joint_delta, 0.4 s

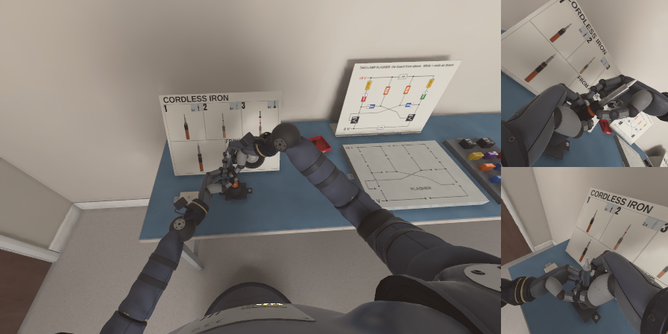R joints 31 22 -37 107 51 -71 33, 496 5 149, -24 48 -85, 90 43 -1, 15, tips 17 27 124, 15 69 125, 6 43 74, -10 40 66, -21 39 60. L joints -4 14 -26 100 100 -10 1, 498 -7 111, 27 -96 0, -96 -27 0, 15, tips 16 -31 124, 20 -61 125, 5 -63 125, -12 -65 120, -28 -60 109. Torso joints 757. Base. Head -8 53. Camera 125 -11 640, 60 -9 -80, -14 -99 0

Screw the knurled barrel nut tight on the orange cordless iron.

R501508507497512501490502t498498500i500499500m500500500l500500500 L496505504504504498503485t502472489i500519492m499507498r500505498l500502500 B500500500 E500500
